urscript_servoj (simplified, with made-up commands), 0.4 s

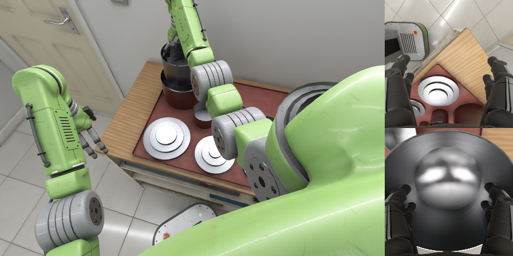R joints 11 47 29 39 114 155 58, 660 -311 224, 0 0 -100, 71 70 0, 126, tips 18 -72 146, 18 69 148, -18 69 148, -18 -72 147. L joints -10 -6 81 43 105 165 -65, 516 120 181, 0 0 -100, 100 0 0, 126, tips 18 74 147, 18 -74 147, -18 -74 147, -18 74 147. Torso joints 761. Base. Head -30 60. Camera 93 -35 740, 43 -25 -87, -50 -87 0
right: servoj([0.1939, 0.8283, 0.5080, 0.6804, 1.9903, 2.7041, 1.0162])
right: rq_move(1)
right: set_thumb([0.018, -0.072, 0.146])
right: set_index([0.018, 0.069, 0.148])
right: set_middle([-0.018, 0.069, 0.148])
right: set_ring([-0.018, -0.072, 0.147])
left: servoj([-0.1754, -0.1107, 1.4194, 0.7561, 1.8297, 2.8773, -1.1390])
left: rq_move(0)
left: set_thumb([0.018, 0.074, 0.147])
left: set_index([0.018, -0.074, 0.147])
left: set_middle([-0.018, -0.074, 0.147])
left: set_ring([-0.018, 0.074, 0.147])
set_torso([0.761])
set_base([0.000, 0.000, 0.0000])
set_head([-0.5233, 1.0484])

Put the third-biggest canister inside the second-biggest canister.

right: servoj([0.1929, 0.8139, 0.3734, 0.7821, 2.0912, 2.5846, 1.1182])
right: rq_move(0)
right: set_thumb([0.018, -0.084, 0.141])
right: set_index([0.018, 0.085, 0.141])
right: set_middle([-0.018, 0.083, 0.142])
right: set_ring([-0.018, -0.085, 0.141])
left: servoj([-0.1752, -0.1115, 1.4199, 0.7566, 1.8298, 2.8773, -1.1391])
